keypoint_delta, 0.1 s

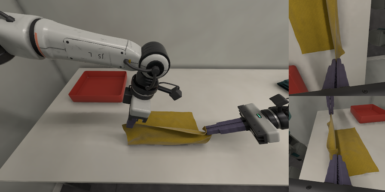R 248 402 215, -83 56 8, 21 16 96, 2. L -52 366 222, -28 96 -1, 0 -1 -100, 2. Base. Head 0 45. Camera 1304, 0 71 71, 100 0 0

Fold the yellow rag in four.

R501502523501502495506509502 L503507530500500499500500490 B500500500 E500500
